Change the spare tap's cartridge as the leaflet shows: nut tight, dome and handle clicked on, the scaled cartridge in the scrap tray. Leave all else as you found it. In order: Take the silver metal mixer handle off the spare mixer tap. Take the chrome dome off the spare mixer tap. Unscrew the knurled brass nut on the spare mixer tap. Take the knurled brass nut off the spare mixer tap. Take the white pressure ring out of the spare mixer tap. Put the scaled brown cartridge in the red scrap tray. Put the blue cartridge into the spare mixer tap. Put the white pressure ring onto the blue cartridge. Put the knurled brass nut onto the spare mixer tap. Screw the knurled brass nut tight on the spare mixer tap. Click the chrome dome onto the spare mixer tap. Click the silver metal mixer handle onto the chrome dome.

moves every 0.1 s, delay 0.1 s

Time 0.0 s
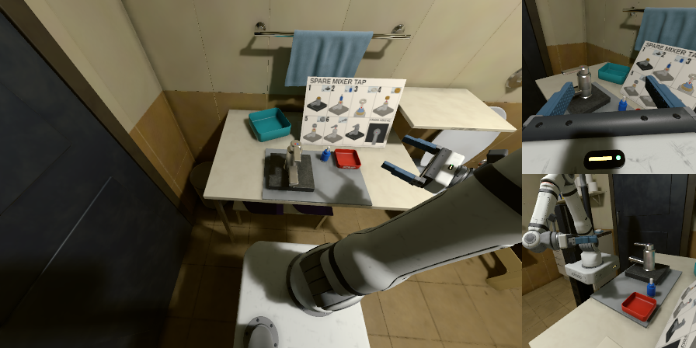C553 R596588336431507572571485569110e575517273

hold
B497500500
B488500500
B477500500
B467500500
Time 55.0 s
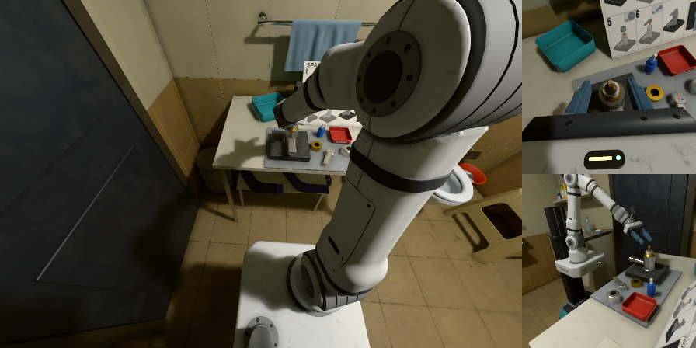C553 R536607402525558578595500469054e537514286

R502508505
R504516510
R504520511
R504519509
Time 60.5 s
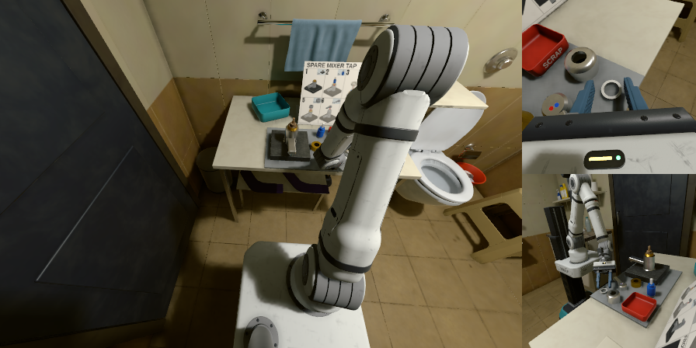C553 R599644376569558543552500415045e552525313

R465465509500491500500
R462467512500490500500
R460469514500489500500
R459471515500489500500
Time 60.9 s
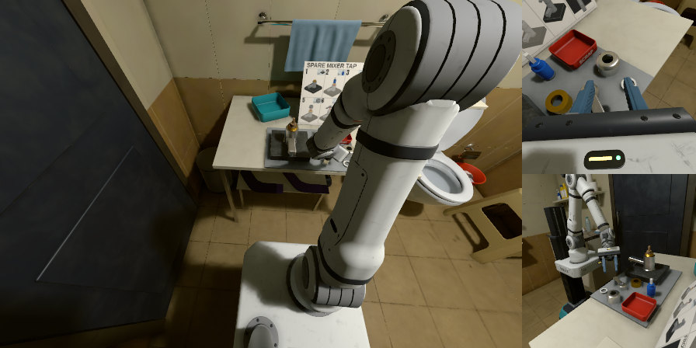C553 R585629379563558551563500422045e545517298

R458473517501489500500
R457474519501488500500
R457475519500488500500
R457477519500489500500
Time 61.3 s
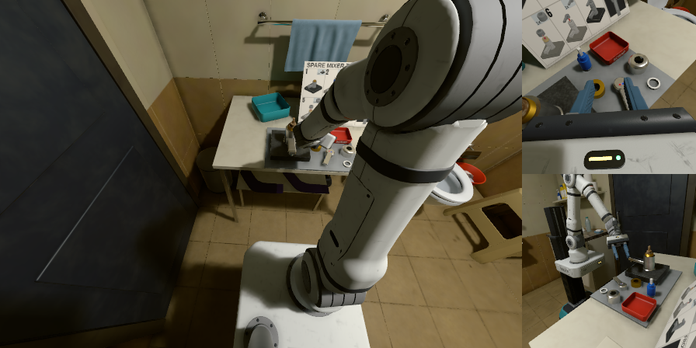C553 R567617386554557562575500434045e540514288

R456479520500489500500
R457481521500489500500
R460484520501490500500
R465489519501491500500
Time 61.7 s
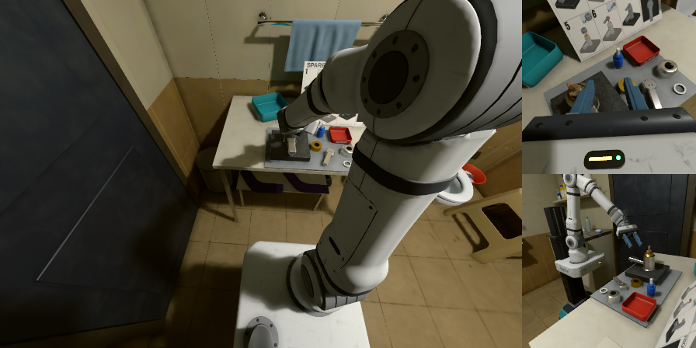C553 R548608395544557569585500447045e537513285

R474497517500493500500
R484503513500496501500
R493503508
R498501503500499500500
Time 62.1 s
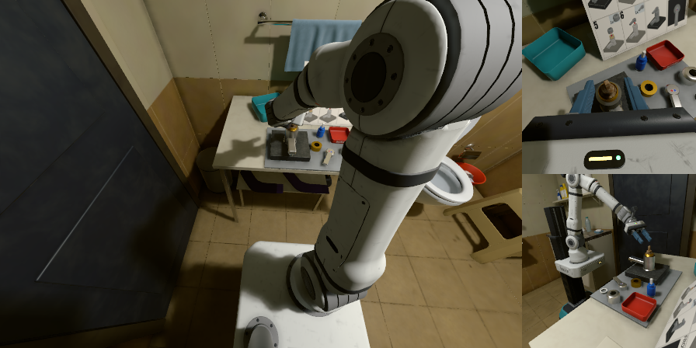C553 R537606402537557574590500456045e535514288

hold
hold
R503508504
R505516508
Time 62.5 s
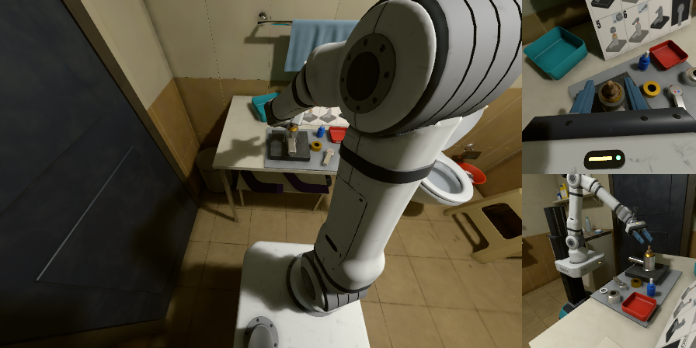C553 R536606403536557574590500456045e535515289

R506520510
R505519508501500500500
R504516505
R501512503
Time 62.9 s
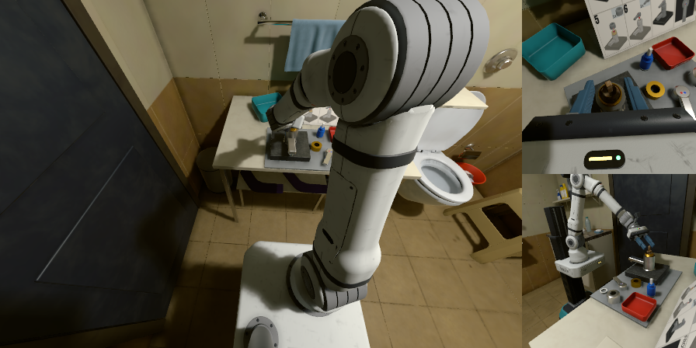C553 R538614406536557574590500456045e534517297

R500506501
hold
hold
R500500499500500500460
R500500499500500500460
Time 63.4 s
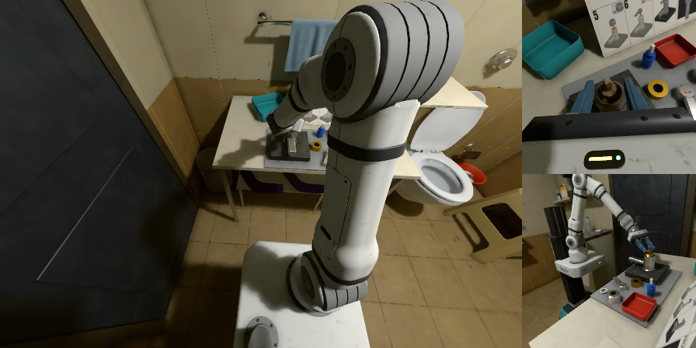C553 R539617407536557574590500456045e533518299

R500500500500500500460
R500500500500500500463
hold
hold
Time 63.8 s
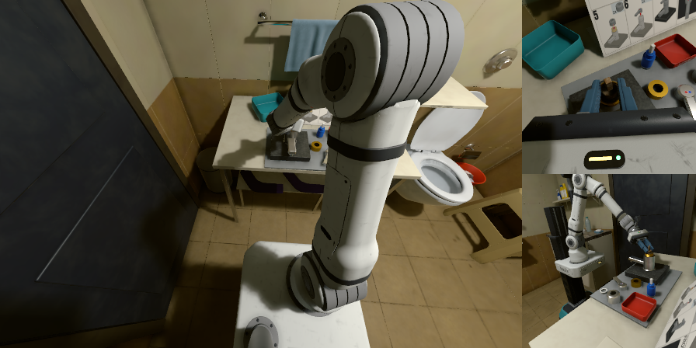C553 R539617407536556574590500456024e533518299

hold
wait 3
R500491500
R500481500
R500473499
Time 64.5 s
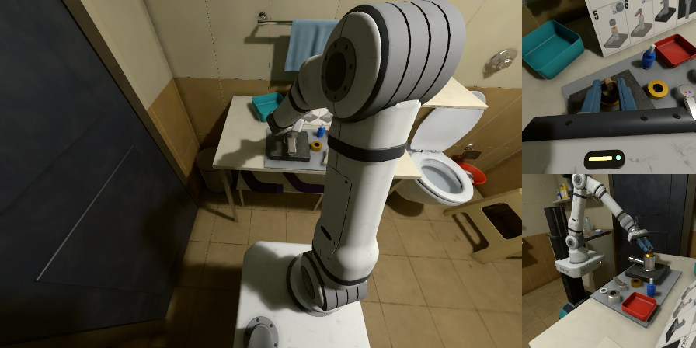C553 R539616407536557574590500456024e534518298

R501473499
R505477501
R511482502500501500500
R523491506500503500500
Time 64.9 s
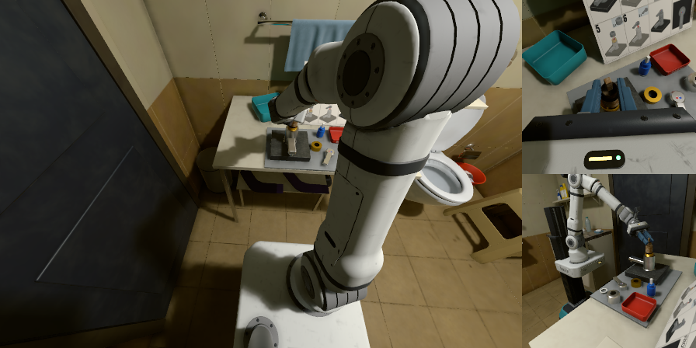C553 R539606407536557574590500456024e535515292

R537499509500504500500
R547506512500505500500
R552510513500506500500
R554513513500506500500
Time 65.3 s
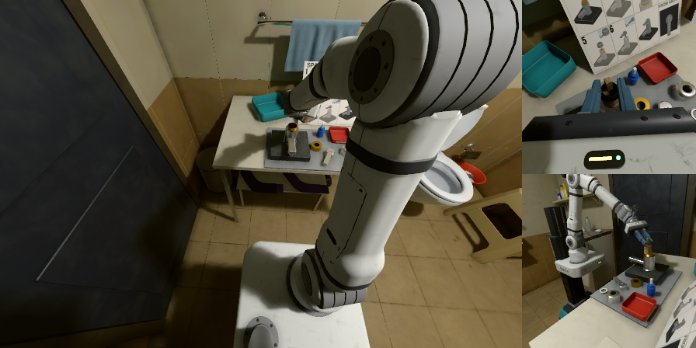C553 R554604411540557572588500452024e539516294

R554515513500505499500
R553516513501505499500
R552518513501504500500
R551520513500504500500
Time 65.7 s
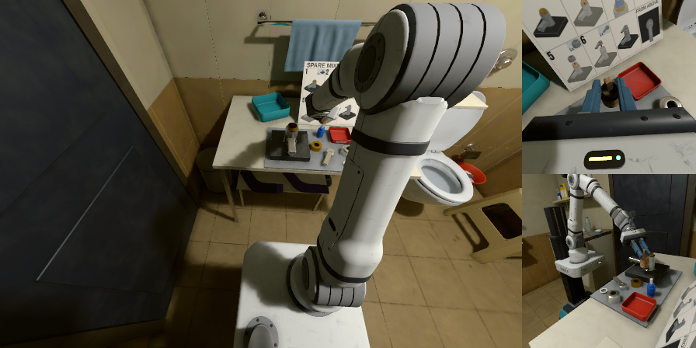C553 R577611416545557569583500445024e545519303

R549521513500504500500
R543521511
R536522509500502499500
R523521505
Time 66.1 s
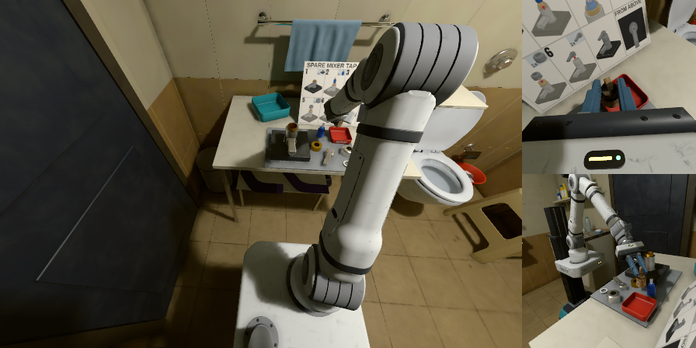C553 R597620421548557566581500441024e554526313

R511519503501500500500
R503511501
R500504500500500500500
hold
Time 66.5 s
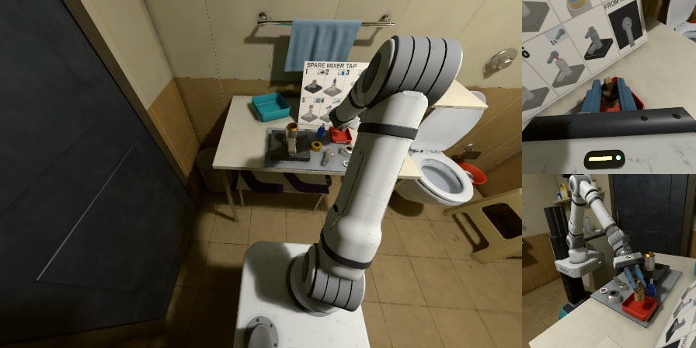C553 R604628423549557566580501440024e558530319

hold
R500509500
R500518500
R500521500
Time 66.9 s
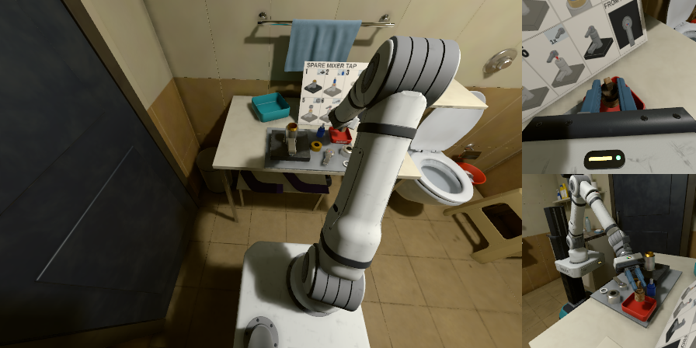C553 R604629423549557566580500440024e558531320

R500516500
R500511499
R500507500
hold
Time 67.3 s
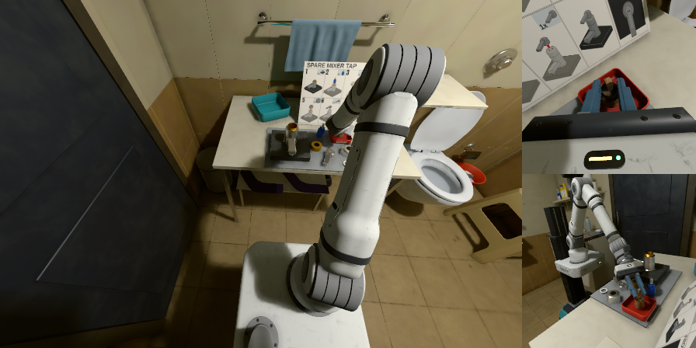C553 R604637423549557566580500440024e559534324

R500500500
hold
hold
R500500500500500500511
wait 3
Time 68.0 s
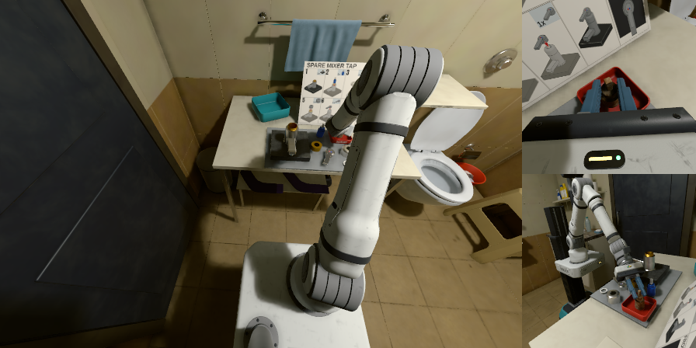C553 R604638423549557566580500440025e559534325

hold
hold
R499494497
R496484494
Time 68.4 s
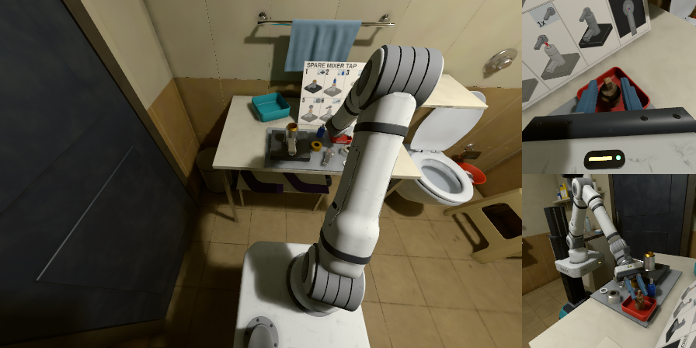C553 R604637423549557566580500440035e559534325

R491476492500499500500
R486476492500497500500
R477480495500495500509
R466485497500493500500
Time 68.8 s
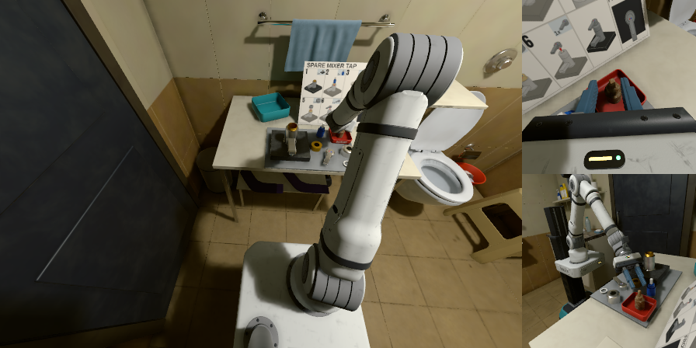C553 R599628420547557568582500442035e557529318

R460491499500492500500
R460497501500492500500
R466502503500492500500
R474506503500494500500
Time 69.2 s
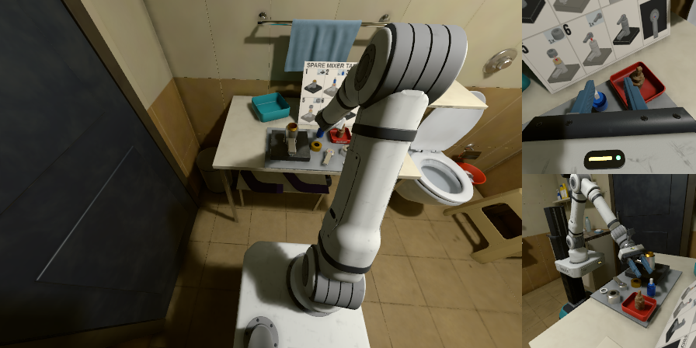C553 R583625420539556573588500452044e551525313

R484506503500496500500
hold
hold
hold
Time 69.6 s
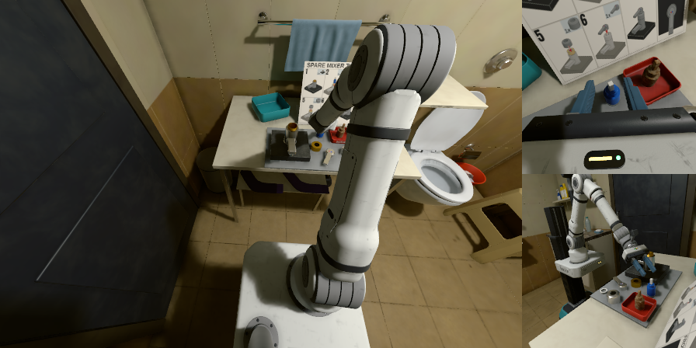C553 R577627421536556574590500456044e549526314

hold
R503508504
R505517508
R506521509
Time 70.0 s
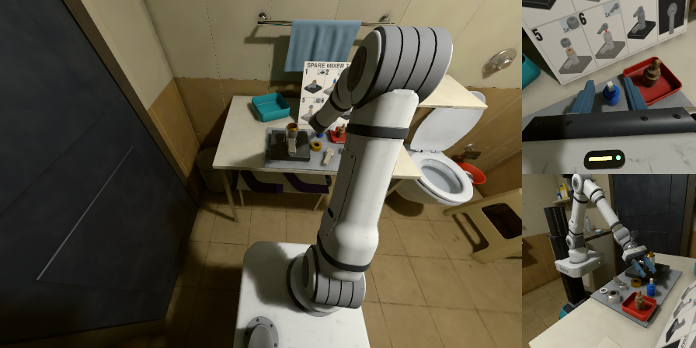C553 R578629422536556574590500456044e549526316

R504519507
R503515504
R501512503
R500507501
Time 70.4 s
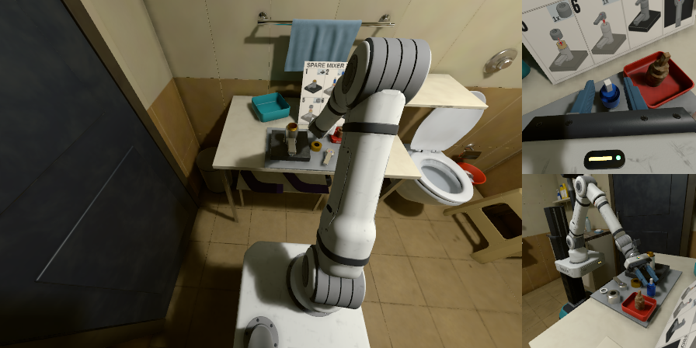C553 R580637425536557574590500456044e551531322

hold
hold
R500499500500500500460
R500499500500500500460
R500499500500500500460
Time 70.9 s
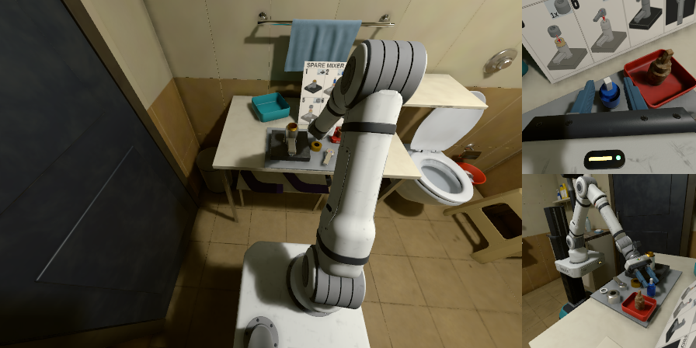C553 R580638425536556574590500457041e551532324

R500500499
hold
hold
hold
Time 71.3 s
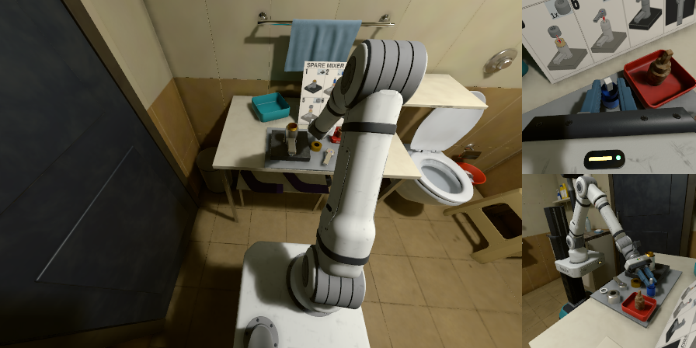C553 R580638425536556574590500457024e551532324

hold
R500490500500502501500
R499479499500504501500
R494469495500509500500
R488466491500514499500
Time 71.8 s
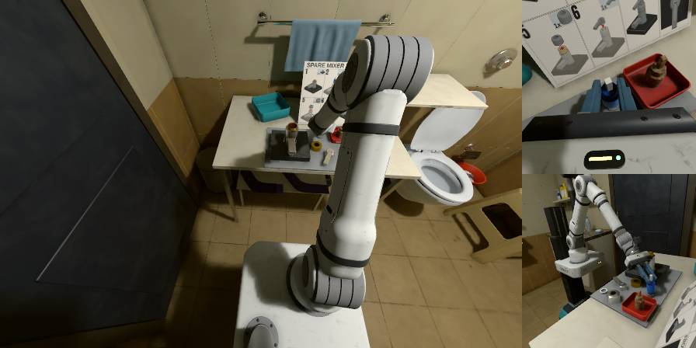C553 R579632425539557573588501453024e550530321

R479464488500516500500
R472463484499515500500
R466464482499510500500
R462467482
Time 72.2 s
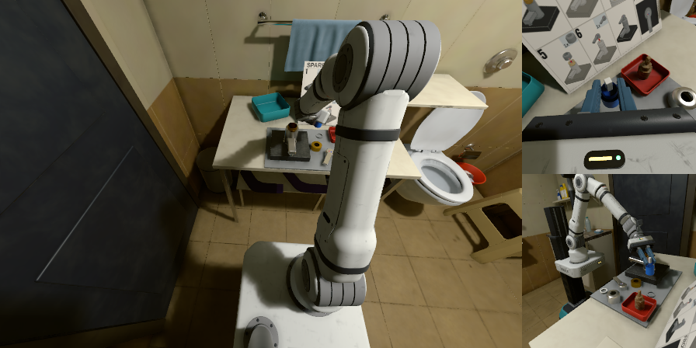C553 R569617419553557563576500435024e542524312

R460469482500498500500
R458471483500493500500
R458476484500488500500
R460484485500485500500
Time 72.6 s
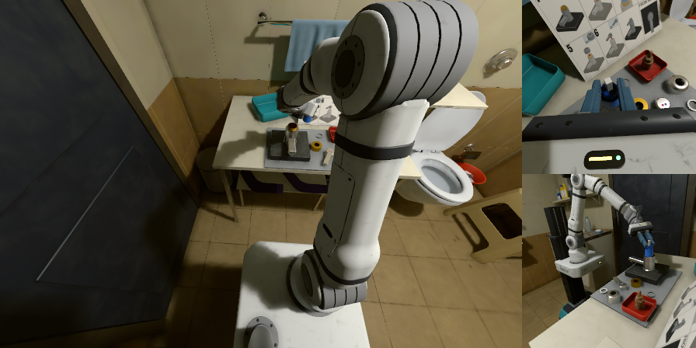C553 R552604412550557565579500439024e536518300

R468494488500486500500
R476504492500489500500
R486511497500493500500
R494514499500496500500
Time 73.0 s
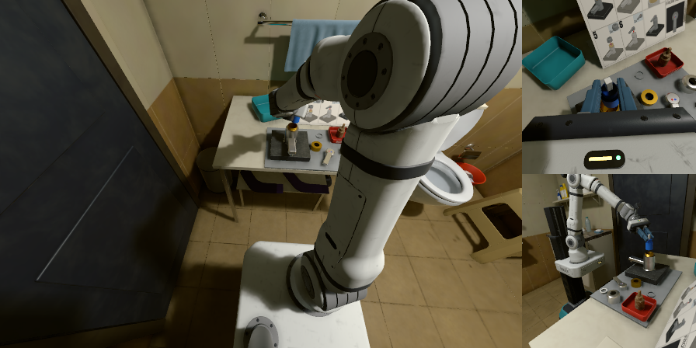C553 R539603407538557573589500454024e536515291

R499510500
hold
hold
hold
hold
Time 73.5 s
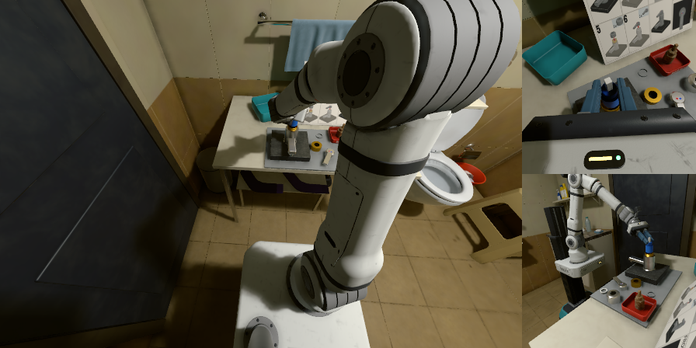C553 R539606407536557574590500456024e535516292

hold
R500500499
R500502499
R499504500
R499505500
R500505500
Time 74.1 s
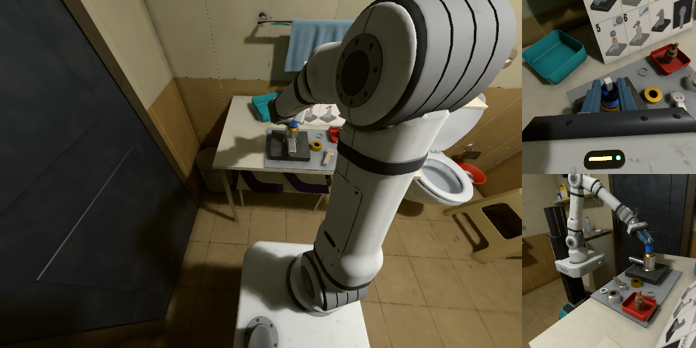C553 R539607407536557574590500456024e535516293

R500505500
R500505500
R500506500
R500505500
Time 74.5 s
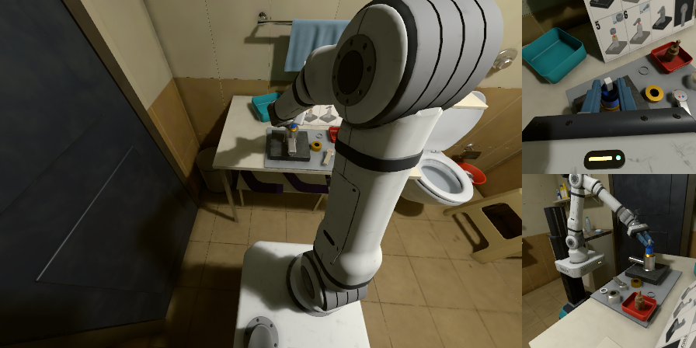C553 R539610407536557574590500456024e535516294

R500505500
R500505500
R500505500
R500505500
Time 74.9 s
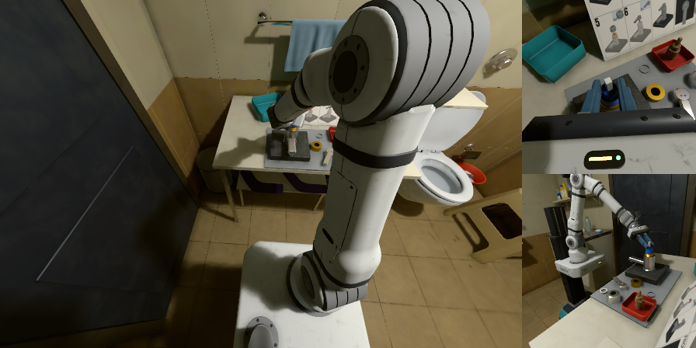C553 R538612407536557574590500456024e534517296

R500505499
R500505499
R500505500
R500505500
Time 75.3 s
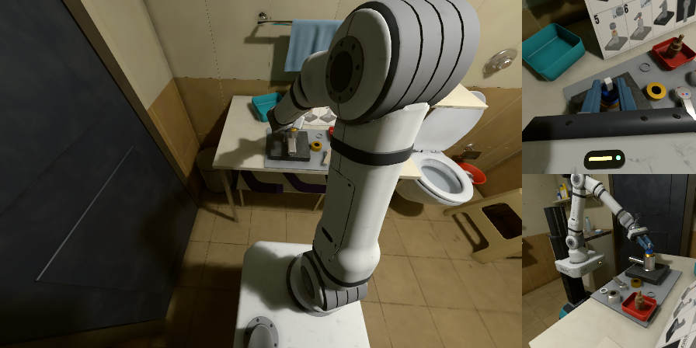C553 R538614407536557574590500456024e534517297

R500505500
R500505500
R500505500
R500504500
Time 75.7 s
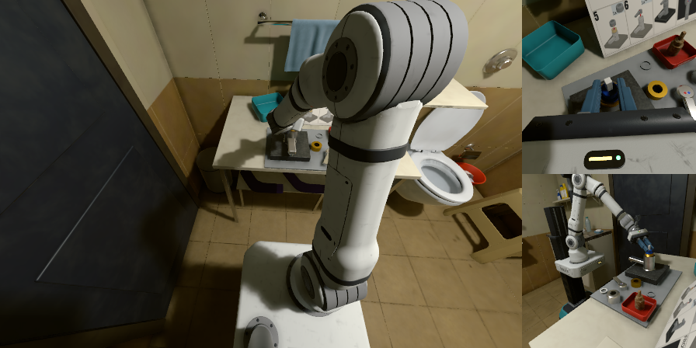C553 R539617407536557574590500456024e534518299

hold
hold
R500502500500500500511
hold
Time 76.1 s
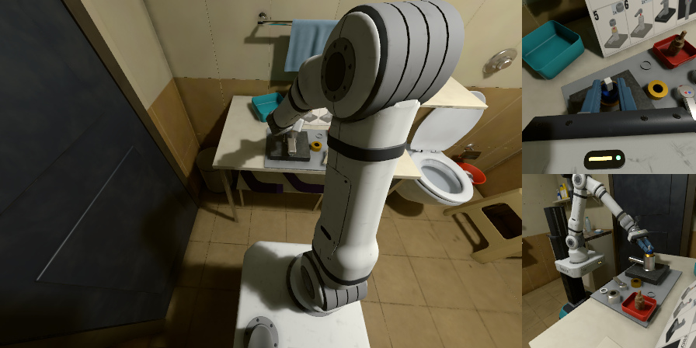C553 R538617407536556574590500457024e533518299

hold
hold
hold
hold
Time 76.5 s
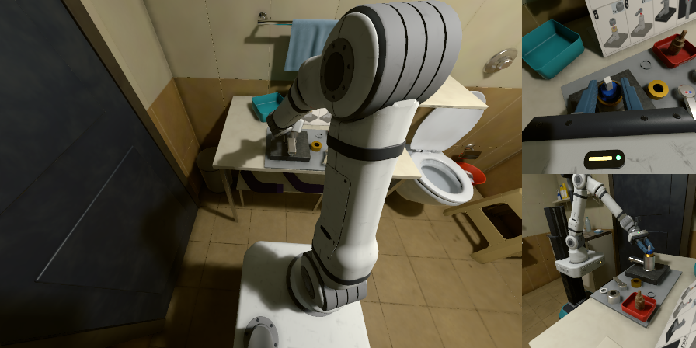C553 R538618407536556574590500456035e533518300

R500495498
R498483494
R497473488
R501469483499501501500
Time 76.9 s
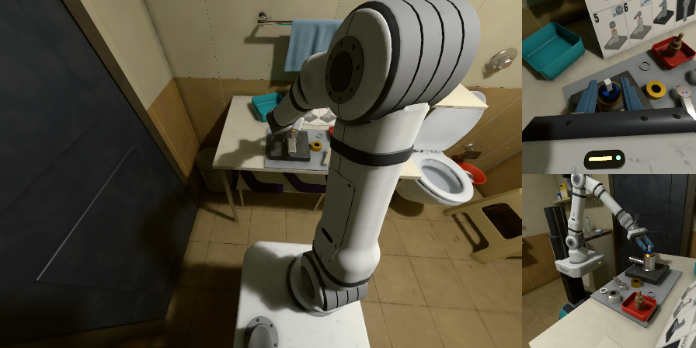C553 R538613405536556574590500457035e534517297

R511474480499502501519
R523485477500505500500
R534497475500507500500
R542509474499510500500
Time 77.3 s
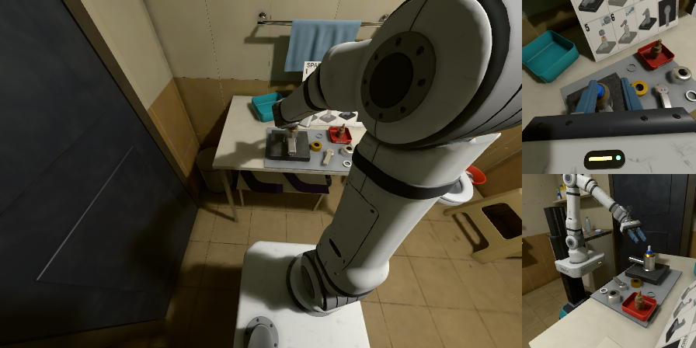C553 R544604396539557572588500452040e537513284

R546517474499511500500
R547522476500512500500
R547525478500512500500
R546527480499512500500
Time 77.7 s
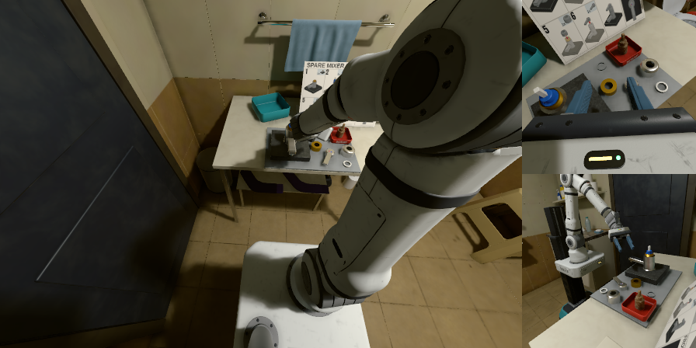C553 R564612385550557565579501439054e540512281

R545529481499512500500
R544531482500512500500
R543532484500512499500
R539531486500511499500
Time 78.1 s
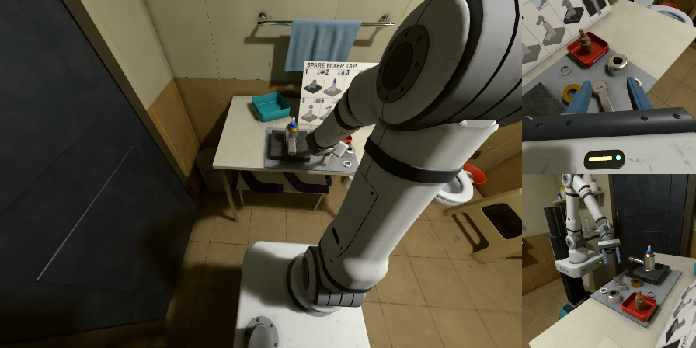C553 R583624377560558555567501426054e544514289

R533529489500509500500
R525525493500506500500
R517519497499504500500
R508509499
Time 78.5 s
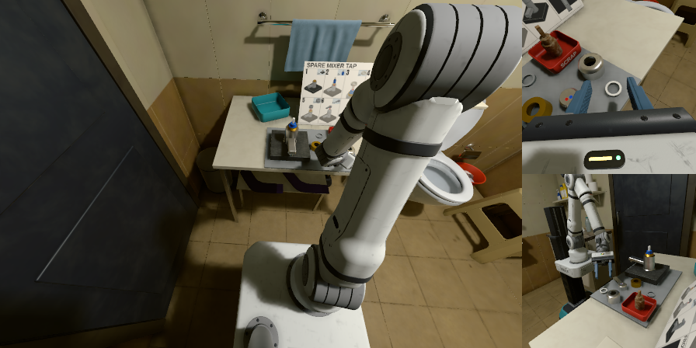C553 R596636373566558548558500419054e549519302

R502502499500501500500
hold
hold
R504508503
